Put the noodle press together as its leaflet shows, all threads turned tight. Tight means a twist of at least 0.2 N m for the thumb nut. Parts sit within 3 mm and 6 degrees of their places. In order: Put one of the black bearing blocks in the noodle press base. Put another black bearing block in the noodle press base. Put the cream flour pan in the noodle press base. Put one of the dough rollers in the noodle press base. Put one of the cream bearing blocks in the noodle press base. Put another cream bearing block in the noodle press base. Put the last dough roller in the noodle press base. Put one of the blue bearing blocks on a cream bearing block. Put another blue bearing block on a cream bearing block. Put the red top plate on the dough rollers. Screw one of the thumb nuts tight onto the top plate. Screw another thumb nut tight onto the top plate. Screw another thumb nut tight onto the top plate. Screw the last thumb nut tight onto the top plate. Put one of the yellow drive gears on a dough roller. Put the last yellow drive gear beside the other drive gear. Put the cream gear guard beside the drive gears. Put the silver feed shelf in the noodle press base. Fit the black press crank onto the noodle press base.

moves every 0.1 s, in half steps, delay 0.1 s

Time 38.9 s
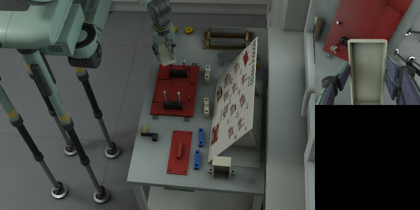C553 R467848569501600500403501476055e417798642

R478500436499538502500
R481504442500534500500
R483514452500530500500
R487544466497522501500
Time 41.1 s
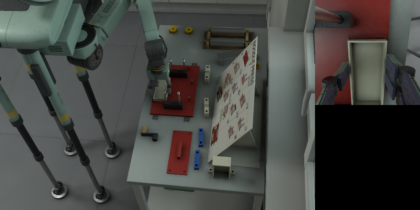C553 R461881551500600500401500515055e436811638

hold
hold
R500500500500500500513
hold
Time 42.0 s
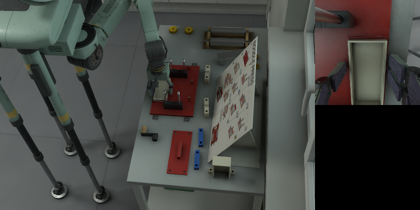C553 R461881551500600500401500515068e436811638

R500464500
R500436500
R500412500
R504402502500498500500
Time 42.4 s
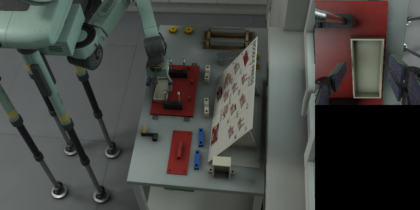C553 R461874551500600500401500515068e435808638

R508408507500496500500
R523432520502486501497
R549460540504470500500
R569476558504458500495
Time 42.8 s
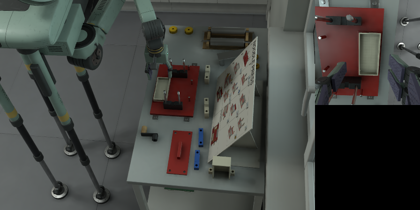C553 R464854554500600500400500507065e430799637

R577486567505452498500
R583488570505450498496
R584492571506450497500
R586496572507448495497
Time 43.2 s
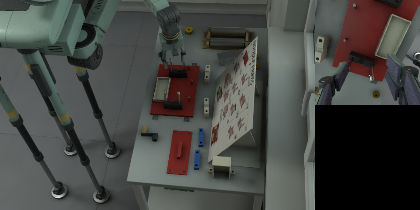C553 R479851566500600503403501477059e427797638

R586502572506448494500e515514497
R585512569506450494500e522528501
R582528567506450494500
R582536567506450494496
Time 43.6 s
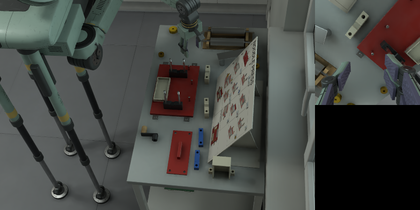C553 R497851582500600507419504442056e430799637

R580538566506452494500
R582540567507452492497
R582540567505452491500
R580540566505452491500
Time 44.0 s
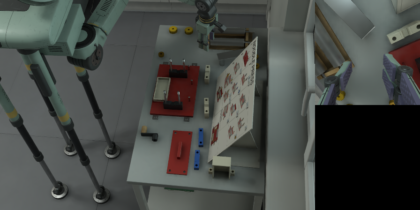C553 R517860598501599511449510415049e438803634

R580540566505454491500
R568538555505460491500
R552532542507468492500
R532522524506482494500
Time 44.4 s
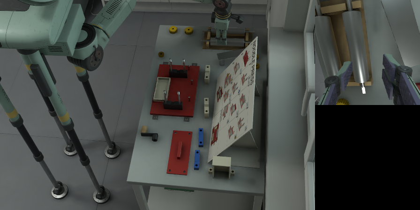C553 R531867610501599513477513404049e444807630

R515510510502492496500
hold
hold
R501514503
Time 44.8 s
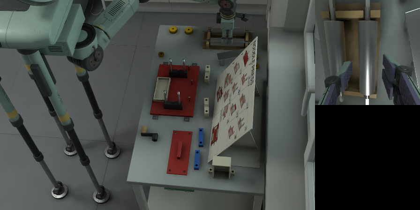C553 R535870613502599515486515402049e447809629

R500528504
R500540504
R502542505
R502536505
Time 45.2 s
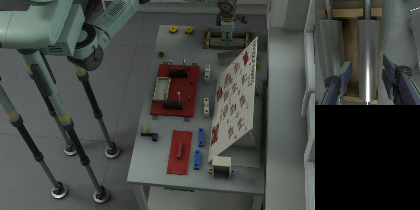C553 R535876614502599515485515402049e447812630

R500526504
R499514502
hold
hold
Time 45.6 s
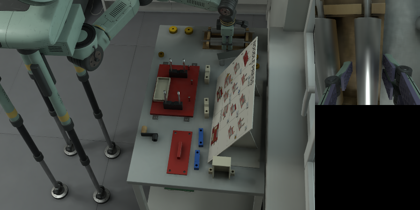C553 R535881615502599515485515402049e447814630

R500500500500498500476
hold
hold
hold
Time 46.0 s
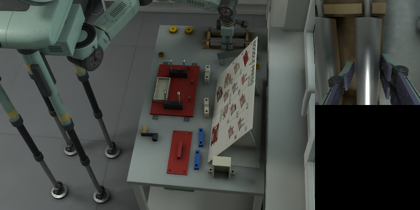C553 R535881615502599515486515402036e447814630

hold
hold
hold
hold
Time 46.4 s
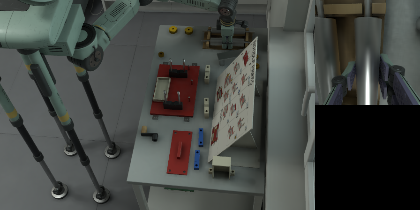C553 R535881615502599515486515402035e447814630

R500496500
R500484500
R500468500
R500460500
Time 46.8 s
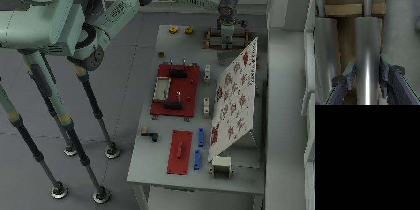C553 R535878615502599515486515402035e447812630

R500462500
R500476500
hold
hold
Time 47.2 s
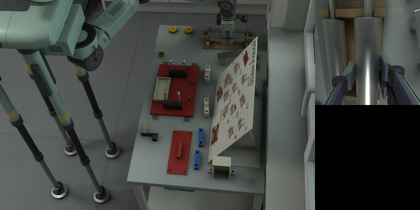C553 R535873615502599515486515402035e447810630

hold
R487484486499510502500
R472468471498522504500
R457454454498532508500
R443448442498540512500
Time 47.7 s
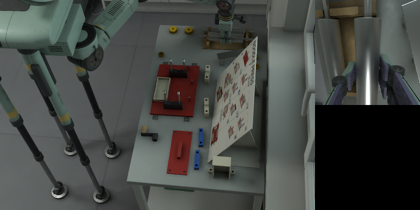C553 R531869611502599514475514404035e444807631

R435452431495548513500
R432460429495552513500
R431464426495552513500
R429464425492552514500
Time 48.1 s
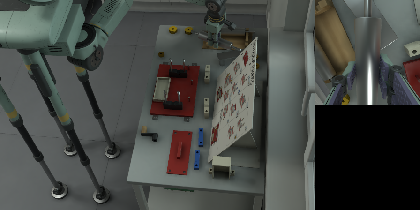C553 R519861598498599512446509416035e440802632

R429466425492554514500
R431468426491552513500
R431468426491552513500
R430468428492552511500
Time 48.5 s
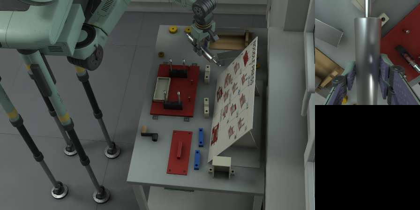C553 R502853580493599508414498448035e438799633

R429472425490554510500
R427478421489556512500
R431490426490552510500
R439502433489546508500
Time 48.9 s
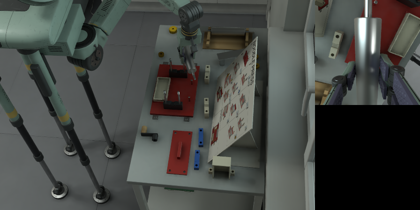C553 R487848563488599505401489487035e440800631

R453522452492534507500
R470544468493524505500
R482570479495514504500
R487584486496510503500
